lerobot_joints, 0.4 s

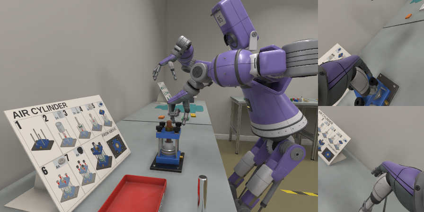R joints 124 37 -70 114 -110 100 -108, 496 -81 338, 0 0 -100, 100 0 0, 96, tips 15 -12 123, 21 106 124, 4 106 125, -13 107 122. L joints 140 82 -121 125 82 -47 12, 441 257 166, 0 1 -100, -83 56 1, 17, tips 15 -25 124, 15 -69 125, 6 -43 74, -10 -40 66. Torso joints 437. Base. Camera 505 1025 350, 2 -99 -16, -100 -2 0
{"right_j1.pos": 123.7, "right_j2.pos": 36.8, "right_j3.pos": -70.2, "right_j4.pos": 114.4, "right_j5.pos": -110.1, "right_j6.pos": 100.5, "right_j7.pos": -108.3, "right_grip.pos": 100, "right_thumb_x.pos": 14.9, "right_thumb_y.pos": -12.0, "right_thumb_z.pos": 123.1, "right_index_x.pos": 21.1, "right_index_y.pos": 105.6, "right_index_z.pos": 124.2, "right_middle_x.pos": 3.9, "right_middle_y.pos": 106.3, "right_middle_z.pos": 125.3, "right_ring_x.pos": -12.6, "right_ring_y.pos": 106.7, "right_ring_z.pos": 121.6, "left_j1.pos": 140.0, "left_j2.pos": 81.6, "left_j3.pos": -120.6, "left_j4.pos": 125.0, "left_j5.pos": 82.1, "left_j6.pos": -47.0, "left_j7.pos": 11.6, "left_grip.pos": 17, "left_thumb_x.pos": 15.0, "left_thumb_y.pos": -24.7, "left_thumb_z.pos": 124.2, "left_index_x.pos": 15.3, "left_index_y.pos": -69.5, "left_index_z.pos": 125.1, "left_middle_x.pos": 6.4, "left_middle_y.pos": -43.1, "left_middle_z.pos": 74.0, "left_ring_x.pos": -10.4, "left_ring_y.pos": -39.8, "left_ring_z.pos": 65.7, "t1.pos": 436.9, "forward.pos": 0.0, "left.pos": 0.0, "turn_left.pos": 0.0}

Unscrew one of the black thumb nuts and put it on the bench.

{"right_j1.pos": 124.4, "right_j2.pos": 36.7, "right_j3.pos": -69.8, "right_j4.pos": 114.1, "right_j5.pos": -109.7, "right_j6.pos": 100.9, "right_j7.pos": -108.5, "right_grip.pos": 100, "right_thumb_x.pos": 14.9, "right_thumb_y.pos": -12.0, "right_thumb_z.pos": 123.1, "right_index_x.pos": 21.1, "right_index_y.pos": 105.6, "right_index_z.pos": 124.3, "right_middle_x.pos": 3.9, "right_middle_y.pos": 106.3, "right_middle_z.pos": 125.3, "right_ring_x.pos": -12.6, "right_ring_y.pos": 106.7, "right_ring_z.pos": 121.6, "left_j1.pos": 133.7, "left_j2.pos": 75.2, "left_j3.pos": -114.0, "left_j4.pos": 108.2, "left_j5.pos": 120.7, "left_j6.pos": -56.5, "left_j7.pos": -52.1, "left_grip.pos": 18, "left_thumb_x.pos": 15.3, "left_thumb_y.pos": -25.1, "left_thumb_z.pos": 124.3, "left_index_x.pos": 15.2, "left_index_y.pos": -69.2, "left_index_z.pos": 125.1, "left_middle_x.pos": 6.4, "left_middle_y.pos": -43.3, "left_middle_z.pos": 74.4, "left_ring_x.pos": -10.4, "left_ring_y.pos": -39.8, "left_ring_z.pos": 65.8, "t1.pos": 433.1, "forward.pos": -0.1, "left.pos": 0.1, "turn_left.pos": 0.0}
